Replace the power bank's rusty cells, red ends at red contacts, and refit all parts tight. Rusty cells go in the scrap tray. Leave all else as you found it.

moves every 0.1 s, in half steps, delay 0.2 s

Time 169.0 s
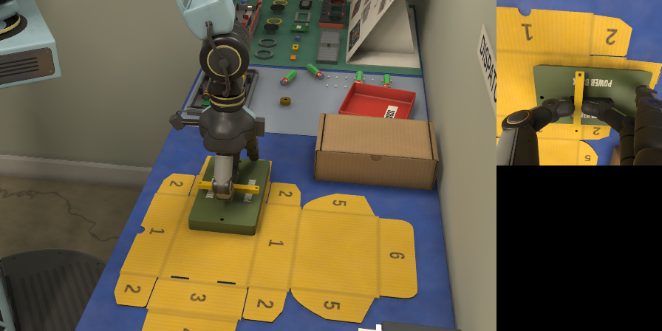C534 R488687508500600500515500599010t500480658i530605672m500514660r470611668e438514514

Rt500492500i500508495m500510500r500506496
Rt500491500i500510493m500512500r500507495
Rt500494500i500511492m500509500r500510492
Rt500496501i500510492m500504500
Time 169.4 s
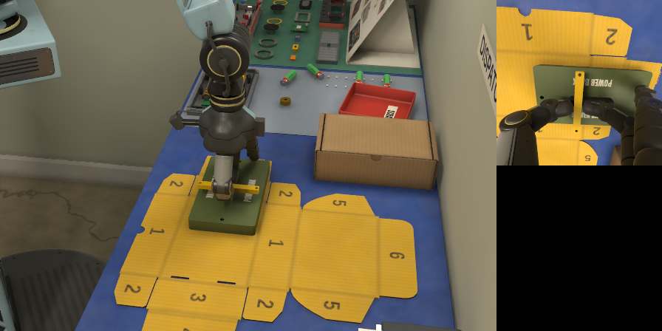C534 R488687507500600500515500599021t500475658i530608670m500519660r470613666e438514514

Rt500499500i500509492
Rt500501500i500509493r500504496
Rr500503497
R500496500r500503497
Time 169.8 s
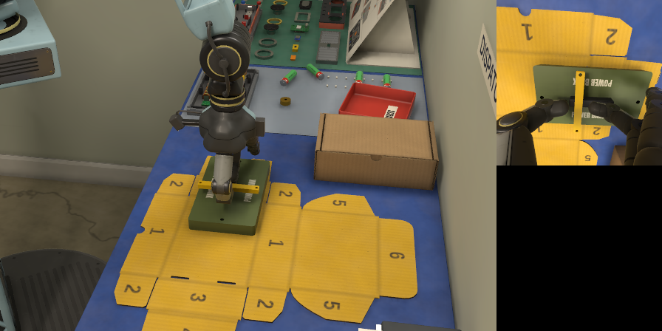C534 R488687507500600500515500599031t500471658i530620661m500525660r470622660e438514514

R500478500i500501499r500505496
R500460500
R500450500
R500456502r500501499
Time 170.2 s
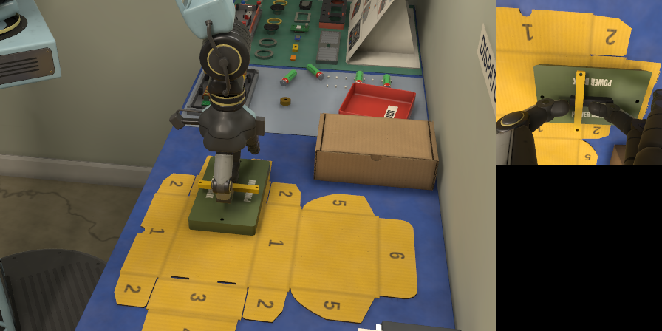C534 R488685507500600500515500599030t500472658i530624657m500525660r470623659e435511515

R500472500
hold
hold
hold
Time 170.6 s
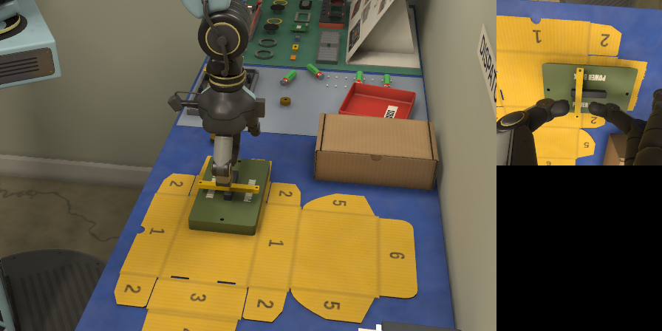C534 R488677508500600500515500599030t500472658i530625657m500525660r470625657e431508516

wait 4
Rt500498503m500503503
Rt500486513m500516513
Rt500462521m500540520
Rt500447517m500550516
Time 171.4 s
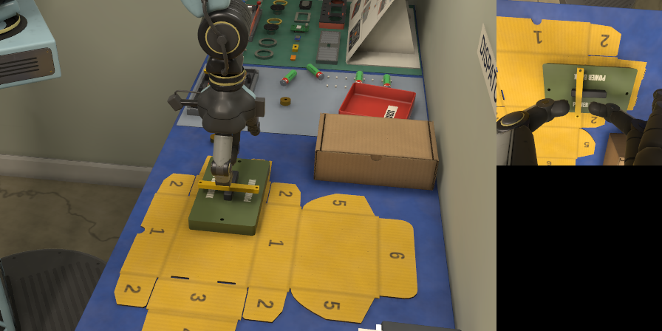C534 R488677507500600500515500599033t500471659i530625657m500527662r470625657e431508516

Rt500449506m500544506
Rm500529498
Rt500483496m500515497
hold
